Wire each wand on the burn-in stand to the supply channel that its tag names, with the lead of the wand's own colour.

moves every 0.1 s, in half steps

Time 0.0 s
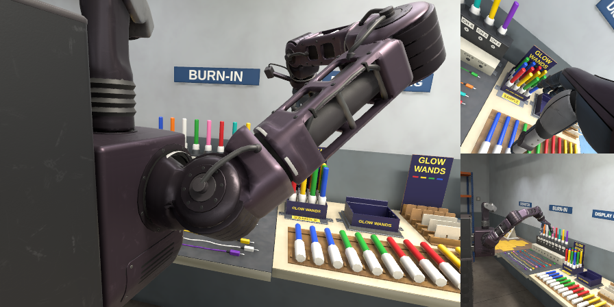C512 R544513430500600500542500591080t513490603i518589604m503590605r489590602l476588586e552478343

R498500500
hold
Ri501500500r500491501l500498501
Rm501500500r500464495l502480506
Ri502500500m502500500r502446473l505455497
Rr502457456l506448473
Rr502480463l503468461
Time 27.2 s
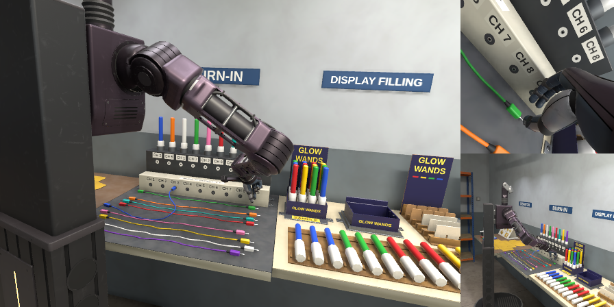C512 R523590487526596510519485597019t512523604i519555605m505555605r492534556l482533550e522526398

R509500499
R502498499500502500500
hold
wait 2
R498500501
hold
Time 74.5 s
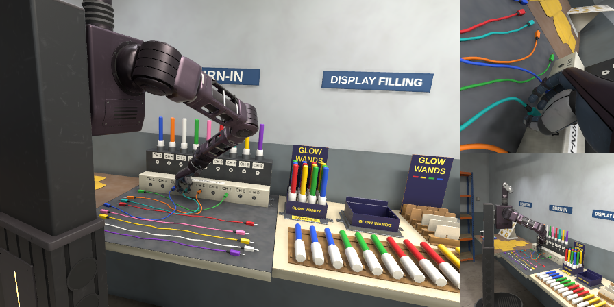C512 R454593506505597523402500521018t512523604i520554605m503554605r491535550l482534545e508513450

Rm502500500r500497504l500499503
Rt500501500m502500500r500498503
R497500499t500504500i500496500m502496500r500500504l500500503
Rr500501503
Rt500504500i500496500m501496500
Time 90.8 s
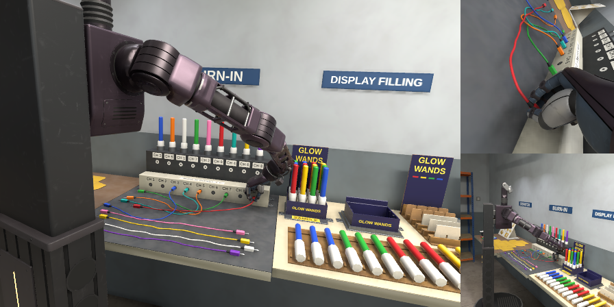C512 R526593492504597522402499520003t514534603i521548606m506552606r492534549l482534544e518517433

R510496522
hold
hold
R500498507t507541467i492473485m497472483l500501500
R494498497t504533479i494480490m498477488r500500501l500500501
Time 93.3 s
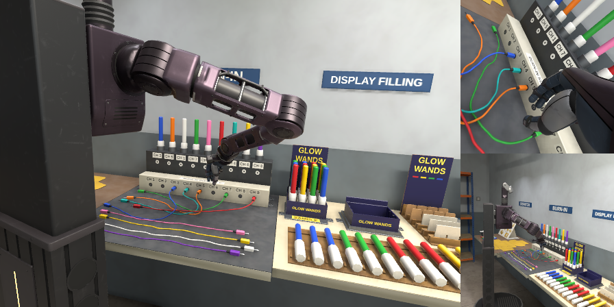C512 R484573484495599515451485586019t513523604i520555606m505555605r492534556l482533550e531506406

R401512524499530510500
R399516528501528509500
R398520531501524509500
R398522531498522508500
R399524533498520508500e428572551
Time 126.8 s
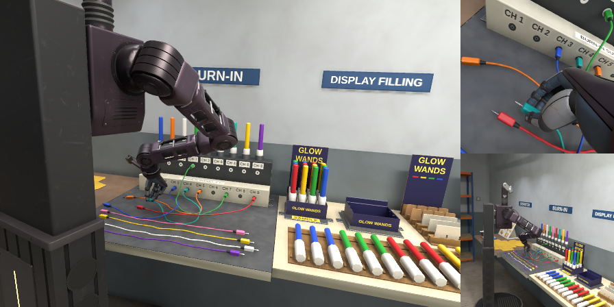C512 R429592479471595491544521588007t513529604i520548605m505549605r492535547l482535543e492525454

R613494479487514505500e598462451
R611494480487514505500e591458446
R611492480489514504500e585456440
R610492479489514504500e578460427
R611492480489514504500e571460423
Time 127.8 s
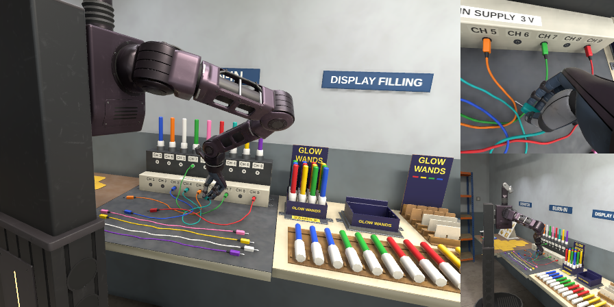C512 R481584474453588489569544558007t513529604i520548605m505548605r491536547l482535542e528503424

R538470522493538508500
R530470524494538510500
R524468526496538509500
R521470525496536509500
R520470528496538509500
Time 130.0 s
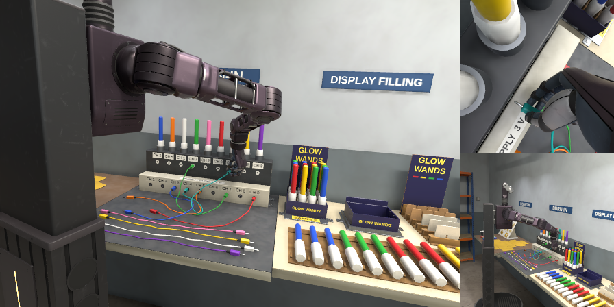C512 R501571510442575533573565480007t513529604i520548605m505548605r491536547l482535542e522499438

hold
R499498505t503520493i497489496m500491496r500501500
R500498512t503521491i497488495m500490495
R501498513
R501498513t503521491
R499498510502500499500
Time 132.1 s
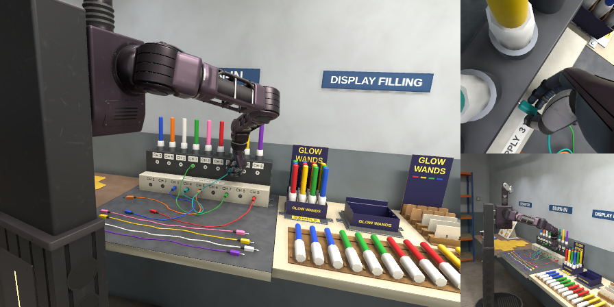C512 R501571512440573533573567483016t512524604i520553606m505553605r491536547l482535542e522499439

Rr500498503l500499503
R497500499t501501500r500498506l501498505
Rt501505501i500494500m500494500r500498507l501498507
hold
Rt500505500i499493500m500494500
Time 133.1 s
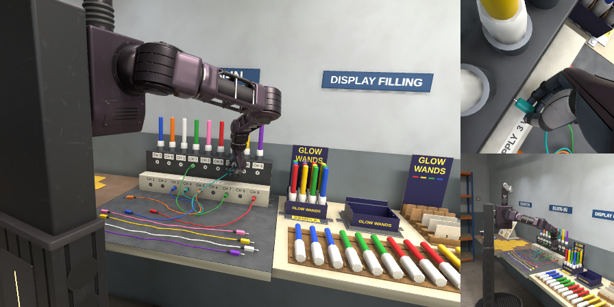C512 R501571511440573533573567484006t513528605i520548606m505546605r492534555l482533550e522499438

Rt509548463i494472484m498477484l501500498
Rm498477484l501500498
R499498503t508546464r500500498l501500498
R500496507i493472484r500500498
R498492513t509546464i493471484m498476483r500500498l500500498
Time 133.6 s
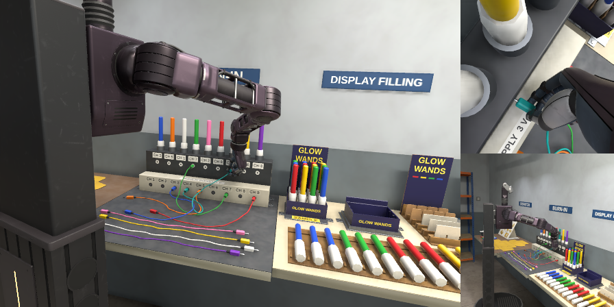C512 R501571511440573533573567483004t512531604i520548606m505546605r492534551l483533547e522500438

R497490518
R497492523r500500498l500500498
R497492527
R497490532
Ri492470483m498475483r500501498l500501499
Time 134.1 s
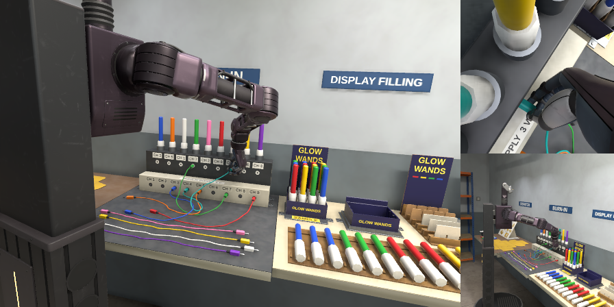C512 R501571513440574532573566482004t512531604i520549607m505546605r492534549l482533545e520500441

hold
hold
R497496511t509545467i493471484m499475483
R497500502t506534481i495480490m499484490r500500501l500500501
R496500500t502508497i498496497m500499498r500499503l500500503
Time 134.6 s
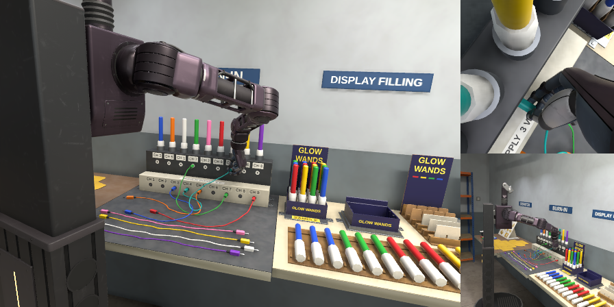C512 R501571513440573532573567483004t512532604i521549607m505547605r492534548l482534544e521500440

R496498498t501493501i500505499m500508500r500499506l500499506
R498492480t500491501i499506499m500509500
R500486456t500490501i499505499m500508500
R510478432501490497500t500495500m500503500r500500503
R517474421501482495500t500499500i500501500r500500502
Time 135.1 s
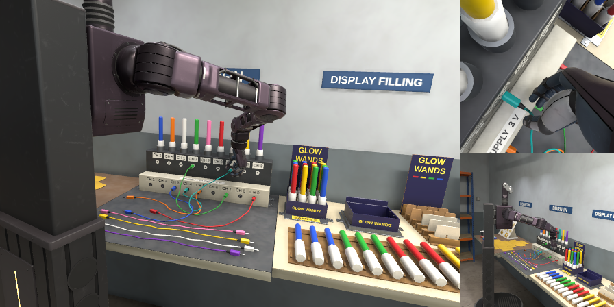C512 R502568505440574532574566486021t512522605i520556605m505557605r492533554l482533550e526498432

R513484430500472493500i500499500m500499500
R509496444499466491500t500501500e518486455
R505504456501464490500e512490468
R506506458501462490500e512488468
R506508458501462490500e510492469
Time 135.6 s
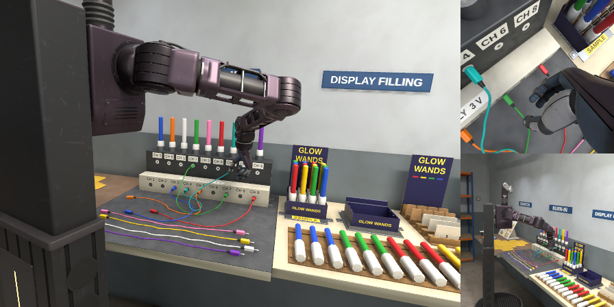C512 R505567489439578514580560509020t513523605i520555605m505556605r492533555l482533550e531494420

R506506458501464490500e509496467
R504508459502464487500
R504510459503464485500
R504514459504466484500
R502514460504468484500
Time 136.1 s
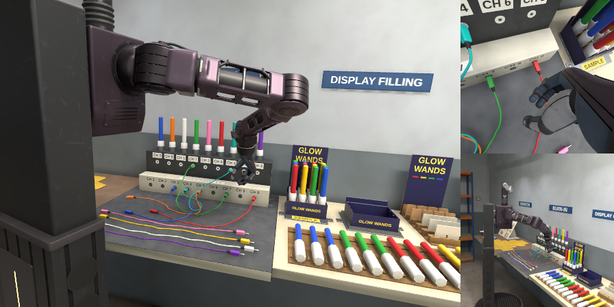C512 R507570477448585498579549537020t513523605i520555605m505556605r492533556l482533550e533493411

R502514460503468482500
R502516460504468479500
R502516460504468479500
R502516460505468481500
R502518460506468478500
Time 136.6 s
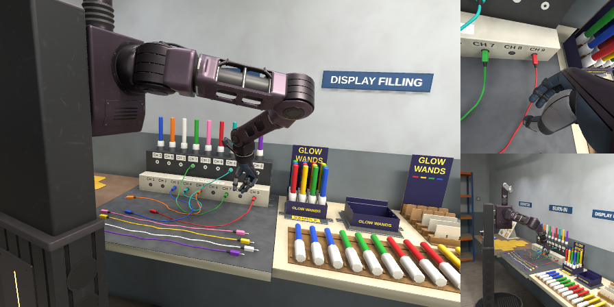C512 R509575466466593488571534562020t513523605i520555605m505556605r492533556l482533550e534494403

R502518460508470477500
R501520458506470478500
R500520461506470478500
R500522461508470477500
R502520460508472477500
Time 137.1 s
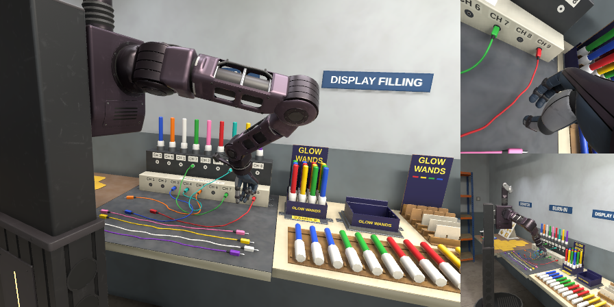C512 R510580456487598488558517580020t513523605i520555605m505556605r492533556l482533550e533497393

R502520460508472477500e496504468
R502522460508470477500e495504471
R500522461509470476500e494506473
R500522461509472476500e494508469
R502522464508474477500
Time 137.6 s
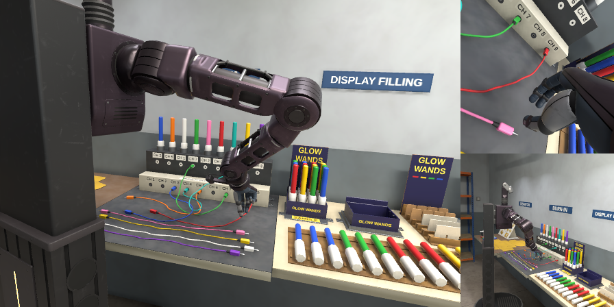C512 R512586445513599497533499594020t513523605i520555605m505556605r492533556l482533550e532498385

R503520468507476480500
R500514477505482485500
R500508484504488491500
hold
hold
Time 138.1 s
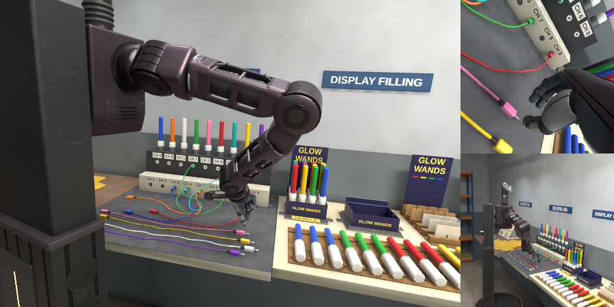C512 R513590439525597504519491598020t513523605i520555605m505556605r492533556l482533550e531500382

hold
hold
hold
R499500503
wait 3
Re496504489
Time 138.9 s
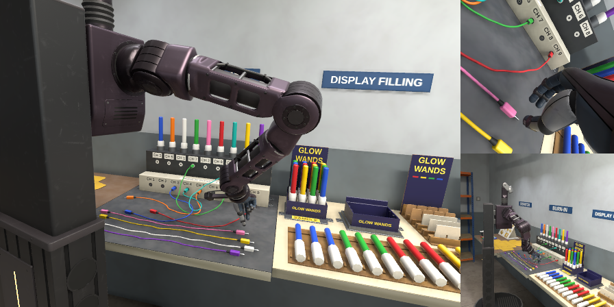C512 R513590439525597504519491598020t513523605i520555605m505556605r492533556l482533550e531500382

Re494508481
Re493508479
Re494508481
Re493508483
Re493508483
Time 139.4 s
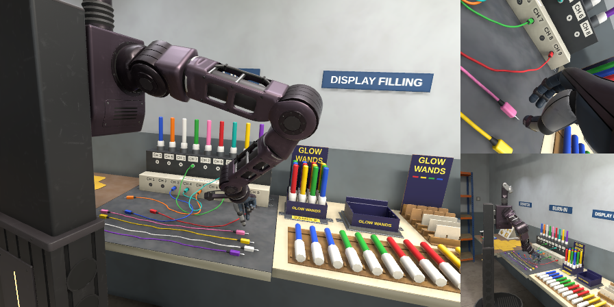C512 R513590439525597504519492598020t513523605i520555605m505556605r492533556l482533550e529502377

Re492508482
hold
hold
Re497502495
hold
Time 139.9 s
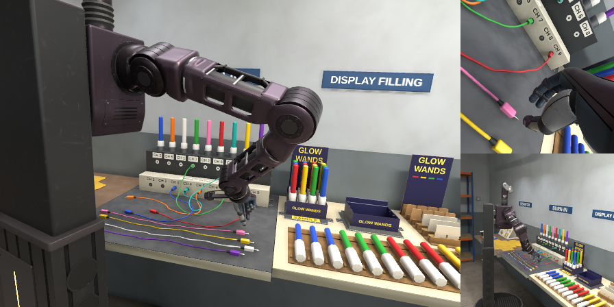C512 R513590439525597504519492598020t513523605i520555605m505556605r492533556l482533550e528503375

hold
hold
R493512504
R487528505499500498500
R484536504
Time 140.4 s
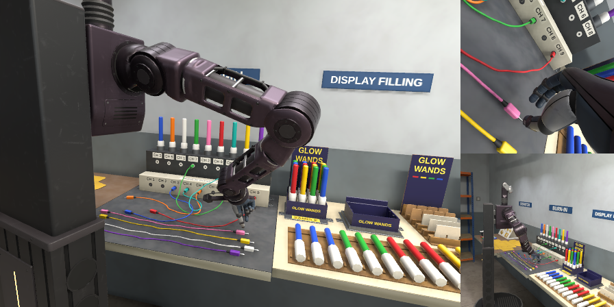C512 R512593440525597503519492598020t513523605i520555605m505556605r492533556l482533550e527506375

R486536503
R490532503
R492524502
R497512502
R498504501
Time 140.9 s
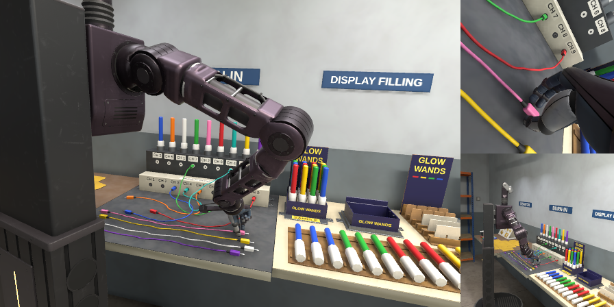C512 R510600440525597503519492598020t512523605i520555605m505556605r492533556l482533550e526512378

Rt500505500i500496500m500495500
hold
Rt501505500i500496500m500495500
Rt501506500i500496500m500495500
Rt501506500i500496500m500495500
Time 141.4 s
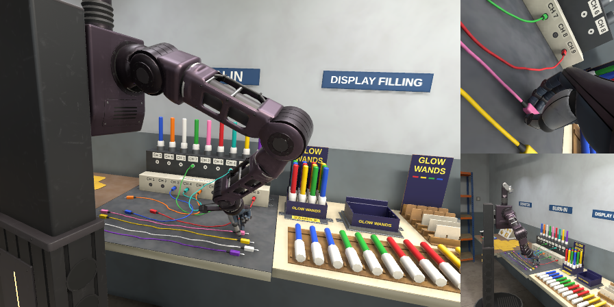C512 R510600440525597503519492598011t512527605i520551605m505550605r492533556l482533550e526512378

Rt501505500i500496500m500499500
Rt501504499i500499500m500498499
Rt502511497i499497499m500495498r500501499l501500499
Rt502517493i499494497m500492496r500500498l501500498
Rt503521492i498491496m499490495r500500497
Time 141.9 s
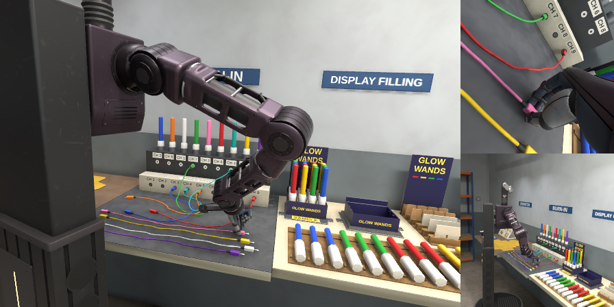C512 R510600440525597503519492598008t512529605i520549605m506549606r492534555l482533549e526512378

Rl501500498
Rr500500498l500500498
Rr500500498l500500498
Rr500500498l500500498
hold
R498498501r500500498l500501498
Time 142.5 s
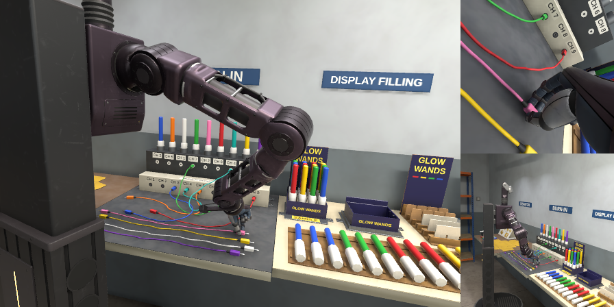C512 R510600440525597503519492598007t512529605i519549605m505549605r492533551l482533546e526512378

R498482501497494499500
R497462502497486499500t502517494i499493498m500492496r500501498l500501498
R490444506499474498500t502514495i500494498m500493497
R477436513499468498500l500501499
R451448528499464498500t502515495m500492497r499501499
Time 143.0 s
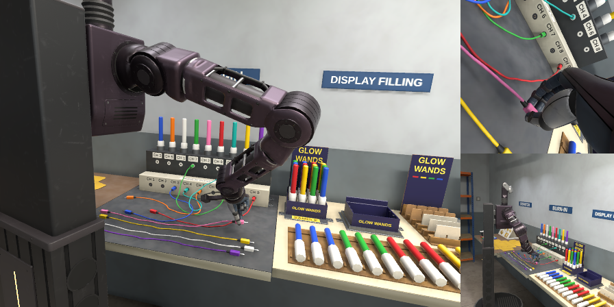C512 R508589441526596506503493600007t512529605i520549605m505549605r492534548l482534543e528504375

R427466542498464501500t501515495m500493497
R414478551498464501500
R409484554497464499500r500501499
R405486555499464498500
R405486555499466498500e495544572
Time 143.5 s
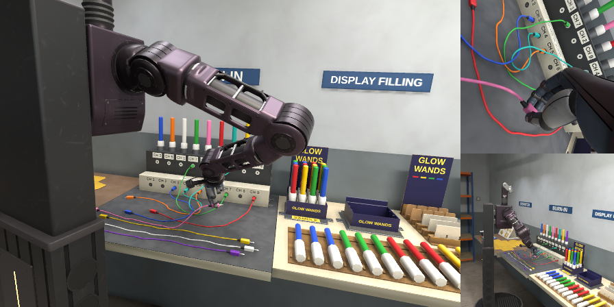C512 R486583454523596513470495595007t512529605i520548605m506549606r492535547l482535543e527513385

R406488554497466499500e494540582
R407488555497464499500e488538588
R407486555498464501500e481534592
R409486554500466500500e477526596
R406488554499466498500
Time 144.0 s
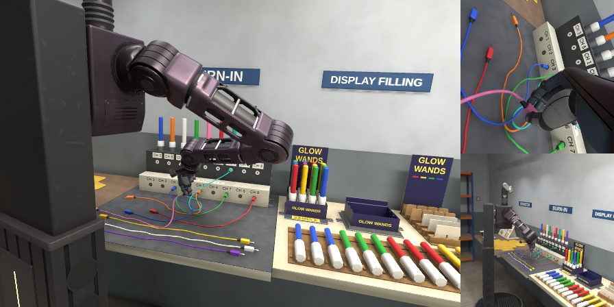C512 R461580469519597518441497581007t511529605i520548605m506549606r492536547l482535543e523522409

R405486555497464499500
R405486555497466499500
R406486554500466500500t503516495i498494498m499491496r500501500
R406486554500466500500t503514495m499492496e449488601
R410488552498466501500t503516495m499491496
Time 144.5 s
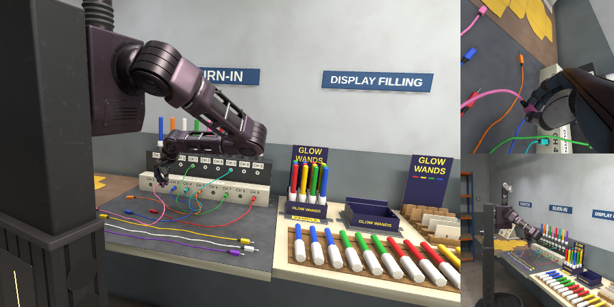C512 R436576483514597522418498558007t512529605i520549605m506549606r492536547l482535543e511524437

R418500549497464499500t503518493i499492497m499490495
R434518545497462499500t502520493i499491497
R460544535497464499500
R485564530499466498500
R503556542500472500500
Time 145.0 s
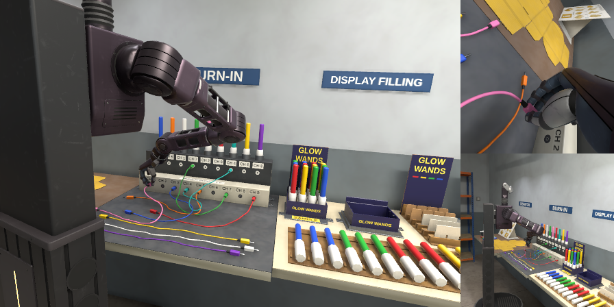C512 R422584494507597523404501528007t512529605i520548605m506549605r492536547l482535543e498518454

R512534558500482500500
R514516565500490500500
R512508562e469474530
R508514542500498500500t502514495i499494498m499492497e478502510
R504524519t502516494m499491496e483516503
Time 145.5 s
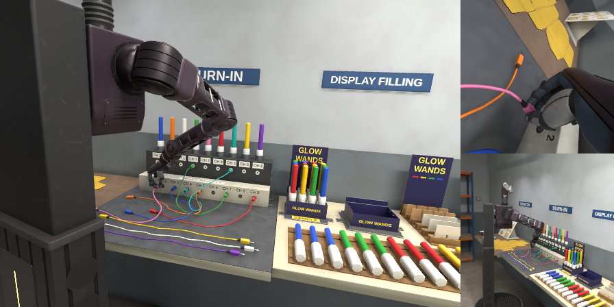C512 R425590509505597523402500518007t512529605i520548605m506549606r492536547l482535543e490511463

R501518506t503518493i498493497
R499506503t502514495i498494498m499492496
hold
hold
hold
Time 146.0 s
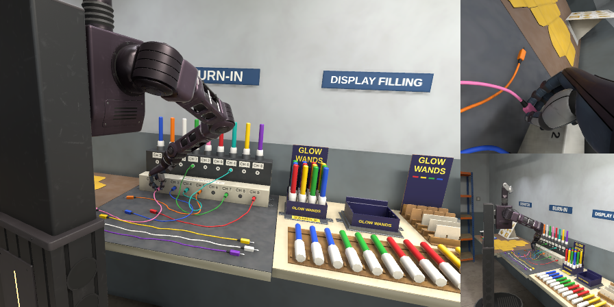C512 R425593511505597523402500518007t512529605i520549605m506549605r492536547l482535543e489513463

hold
R498500497
R497500495
hold
hold
hold
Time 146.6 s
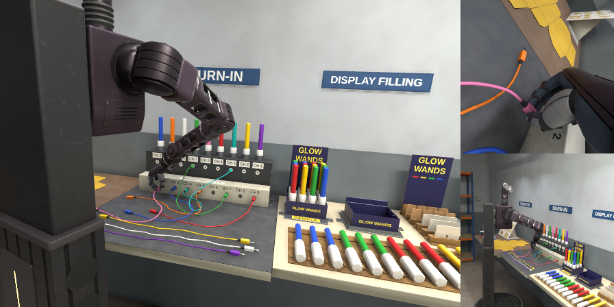C512 R425593510505597523402500518007t512529605i520549605m506549605r492536547l482535543e489513463

R502500508496498500500t502517494i499493497m499491496
R503498514490496503500
R500496516
R500498516497498502500
R499500510
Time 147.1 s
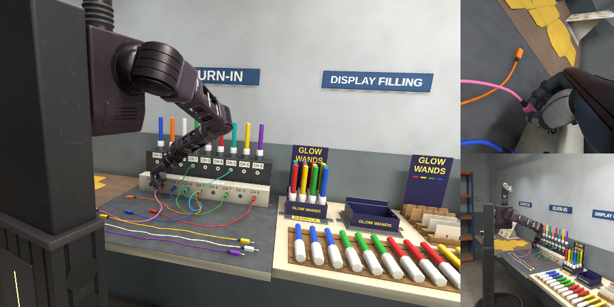C512 R426592513503598519401500516007t512529605i520549605m506548605r492536547l482535543e488515463

R500500504t501519493i499492497
Rt501521492i498491497m499490495
Rt501523491i498490496m499489495
Rt502525489i498489495m498488494
R501500509t502526489i498488495m498487494
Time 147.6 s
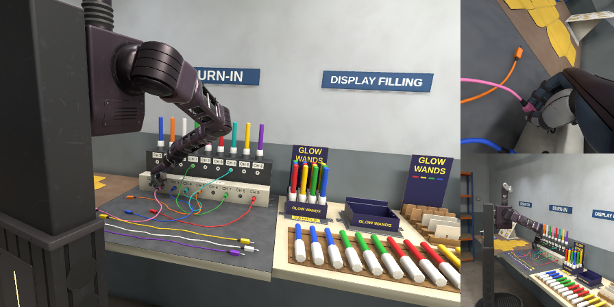C512 R426593513502598519401499516007t513529605i520549605m506548605r492536547l482535543e487516463

R502500512
Rt501526489
R502500508
hold
hold
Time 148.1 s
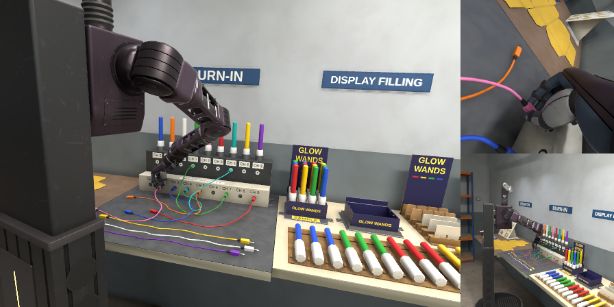C512 R426592514502598519401499516006t513530605i520549605m505548606r492536547l482535543e487516463

R499500503t500513495i499494498m500493497
R500500500t501500500i500499500m500499500
R499500498502502499500t500498500i500502500m500502500
R498502497503504498500t500497500i500504500m500504500
R499504489505508497500t500495500i500506500m500506500r500500501l500500501
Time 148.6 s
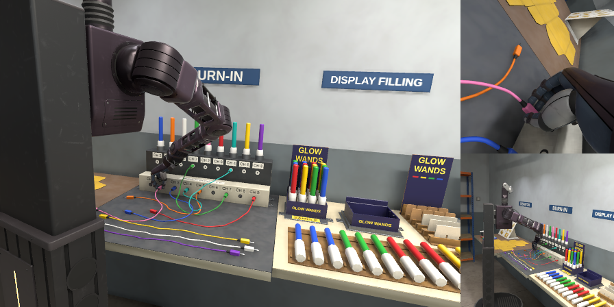C512 R426593514504598521402500518013t513526605i520552605m505551606r492536547l482535543e487515463

R495506482508510498500t500496499m500505499r500498505l500499503e508486502
R494504485t500498499i500501500r500499504l500499502e506494499
Rm500501500r500498505l500498504e502498499
Rt500501500i500499500r500499504l500500503
Rt500505500i500495500m500496500r500499504l501499504
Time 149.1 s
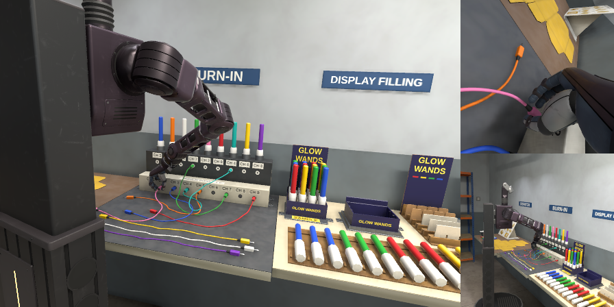C512 R426593512505597523402500521018t513524604i520554605m505555605r492534554l482533548e488513463

Rm500495500
Rt500504500i500495500m500495500
Rt500504500i500495500m500495500
Rt500502500i500495500m500495500
Rt500499500i500494500m500500499
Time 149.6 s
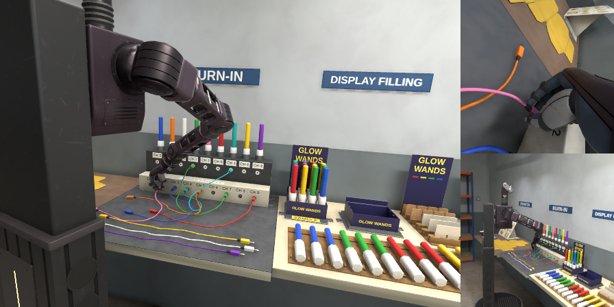C512 R426593512505597523402500521008t513527605i521547606m505549606r492534556l482533550e488513463

Rt501510497i499495498m500495497
Rt503531486i496487494m499486492r500500498l500501498
Rt507545470i494480488m498478487l500500498
Rt508546464i494476485m498476484r500500497
Rt509545465i495475484m498475484l500500498
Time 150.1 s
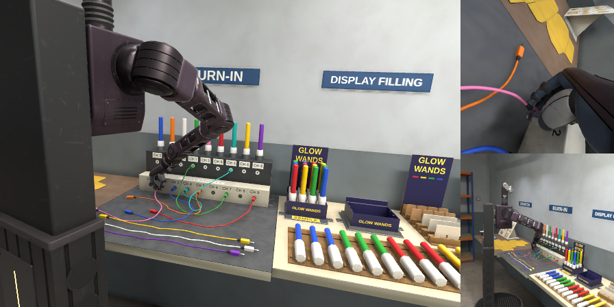C512 R426593512505597523402500521004t513531604i520546605m505549605r492534553l482533548e488513463

Rr500500498
R500500500m498474483r500500498l501501498
R503498505t508545465i494474484r500500498l501501498
R507496512
R510496517i494473484r500500498l500500498
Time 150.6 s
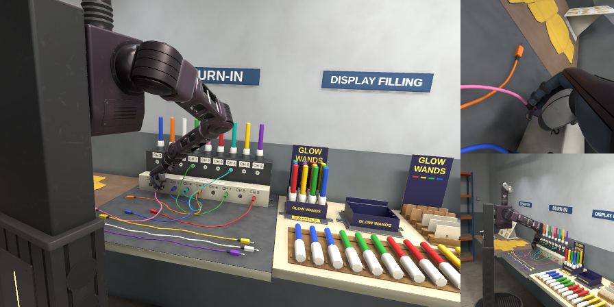C512 R426593512505597523402500521004t513531604i520546605m505549605r492534551l483534545e488513463

R512496521
R517498525t508545465m498473483r500500498l500500498
R519498529
R516500523i492472484m497471481r500501499l500501499
hold
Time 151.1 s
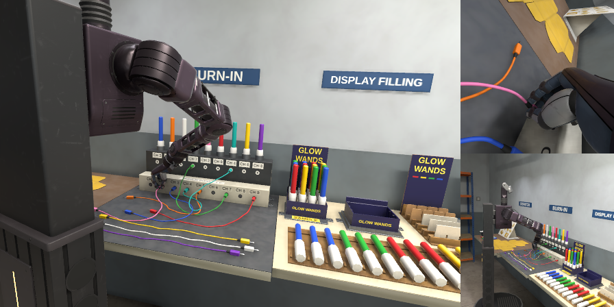C512 R427593514504597522402500520004t515533603i522548606m506551607r492534548l482534543e488515463

hold
Rt507544465r499501499
R513500518t506543466i491473485m496472482
R508500509t504535478i493478489m497477487r500500501l500500501
R501500502t499511495i496494496m498492495r500499505l500499503
R501500502t498492501i499505499m499503498l501498506e505500497
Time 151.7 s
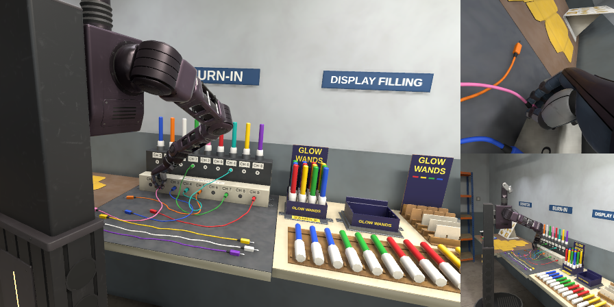C512 R427593514505597523402500521004t514533604i521548606m506551607r492534549l482534544e488514463

R503496501t498490501i500507499m499504498l500499504e508506493
R502478496500504500500t499489501i499507499m499504499r500500502e513488499
R497460488500508500500t499494500i498505499r500500502l500500501
R492452477498518501500t500498500l500500501
R488452468498528504500t500501500i500500501m500499500r500500502l500500501
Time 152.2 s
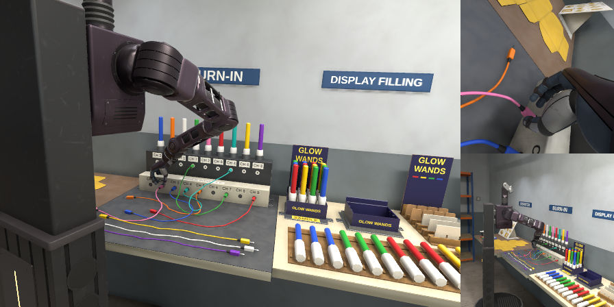C512 R427586511506597522404500527022t512522604i519557605m505556605r492534554l482533548e493510462

R488458470495534507500i500498501l500500501
R489468476493536508500
R489478481492534509500i500498500
R490482483490534510500l501500501
R490482483490534510500
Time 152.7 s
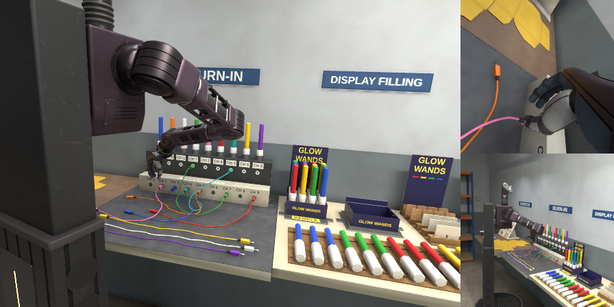C512 R424578505504599514417496556019t512523604i520555605m505555605r492534555l482533549e498518455

R490484483493534511500
R488486484493532511500
R488488484491534512500
R485492486490534510500
R484498488492532509500
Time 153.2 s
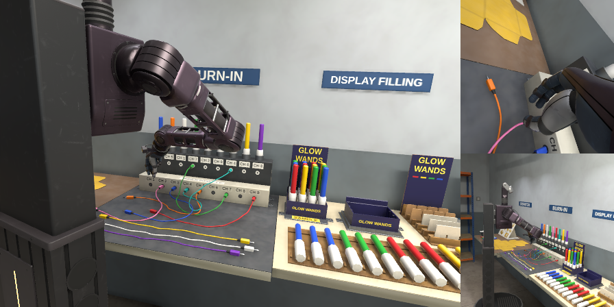C512 R421574500497600505439494579019t512523604i520555605m505555605r492534555l482533550e497526450

R479504491492532509500
R475512493491532512500
R470522496491532512500
R465532499492534509500
R457544506492532509500e445540492
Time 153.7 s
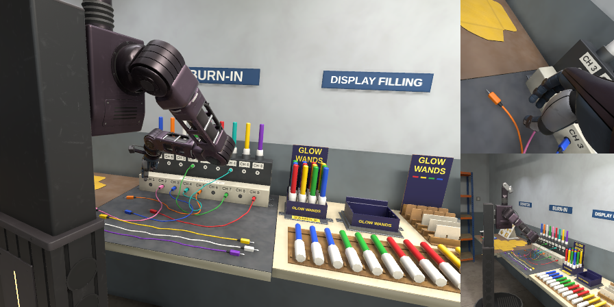C512 R414579499487599499467496594019t512523604i520555605m505555605r492534555l482533550e488537446

R455554510492530509500e440536493
R460550511495524507500
R470538508498516504500
R483522503499508503500
R494508501
